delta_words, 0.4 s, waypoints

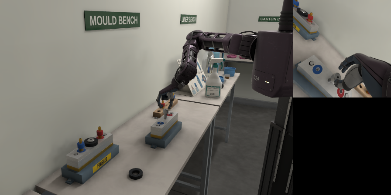R 91 403 1075, 0 100 0, -92 0 39, 27, tips 13 19 104, 20 60 105, 6 59 105, -8 34 55, -18 33 49. Base. Camera 559, 0 32 95, 100 0 0

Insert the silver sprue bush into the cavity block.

R right 1 down 1 away 1 tipaway 0 close 11t500505500i500495500m500493500r500500500l500500498 B500500500
